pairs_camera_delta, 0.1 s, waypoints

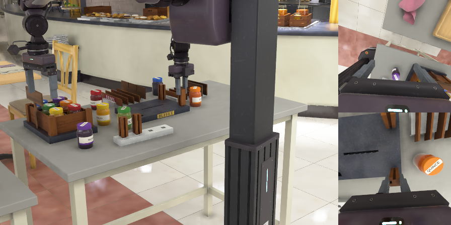R 55 -93 1992, 2 96 28, 79 -19 59, 25. L -397 -65 1409, 2 96 29, -76 -17 63, 110. Base. Camera 586, -2 -96 -29

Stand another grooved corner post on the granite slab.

R: position x=+0 y=+6 z=+2 grip=+13 | L: position x=+0 y=+0 z=+0
